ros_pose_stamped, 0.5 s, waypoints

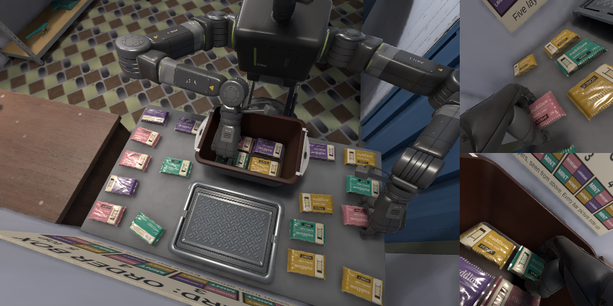R 522 -52 45, 0 0 -100, 100 1 0, 34, tips 14 13 124, 15 80 125, 6 45 63, -10 43 56, -22 42 51. L 598 369 21, -12 -1 -99, -99 -12 12, 46, tips 15 -5 124, 15 -88 125, 6 -43 74, -10 -40 66, -21 -39 60. Base. Camera 782 39 666, -40 -15 -90, -27 96 -4
right_pose: {position: {x: 0.5216, y: -0.0518, z: 0.0454}, orientation: {x: -0.703, y: -0.711, z: 0.000, w: 0.001}}
right_gripper: {position: 0.0340}
right_thumb: {thumb_x: 0.0145, thumb_y: 0.0135, thumb_z: 0.1241}
right_index: {index_x: 0.0147, index_y: 0.0801, index_z: 0.1253}
right_middle: {middle_x: 0.0061, middle_y: 0.0448, middle_z: 0.0625}
right_ring: {ring_x: -0.0102, ring_y: 0.0429, ring_z: 0.0562}
right_little: {little_x: -0.0220, little_y: 0.0419, little_z: 0.0509}
left_pose: {position: {x: 0.5977, y: 0.3687, z: 0.0208}, orientation: {x: 0.747, y: -0.662, z: -0.042, w: 0.045}}
left_gripper: {position: 0.0459}
left_thumb: {thumb_x: 0.0151, thumb_y: -0.0049, thumb_z: 0.1243}
left_index: {index_x: 0.0150, index_y: -0.0885, index_z: 0.1255}
left_middle: {middle_x: 0.0065, middle_y: -0.0432, middle_z: 0.0738}
left_ring: {ring_x: -0.0098, ring_y: -0.0403, ring_z: 0.0659}
left_little: {little_x: -0.0215, little_y: -0.0393, little_z: 0.0596}
base: {forward: 0.0000, left: 0.0000, turn_left: 0.000}

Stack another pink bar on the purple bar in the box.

right_pose: {position: {x: 0.5223, y: -0.0517, z: 0.0297}, orientation: {x: -0.703, y: -0.711, z: -0.001, w: 0.001}}
right_gripper: {position: 0.0191}
right_thumb: {thumb_x: 0.0158, thumb_y: 0.0339, thumb_z: 0.1203}
right_index: {index_x: 0.0172, index_y: 0.0597, index_z: 0.1214}
right_middle: {middle_x: 0.0061, middle_y: 0.0448, middle_z: 0.0624}
right_ring: {ring_x: -0.0104, ring_y: 0.0432, ring_z: 0.0561}
right_little: {little_x: -0.0213, little_y: 0.0411, little_z: 0.0515}
left_pose: {position: {x: 0.5983, y: 0.3689, z: 0.0198}, orientation: {x: 0.747, y: -0.662, z: -0.042, w: 0.045}}
left_gripper: {position: 0.0438}
left_thumb: {thumb_x: 0.0150, thumb_y: -0.0080, thumb_z: 0.1243}
left_index: {index_x: 0.0150, index_y: -0.0859, index_z: 0.1255}
left_ring: {ring_x: -0.0098, ring_y: -0.0400, ring_z: 0.0657}
left_little: {little_x: -0.0211, little_y: -0.0391, little_z: 0.0597}
base: {forward: 0.0000, left: 0.0001, turn_left: 0.000}
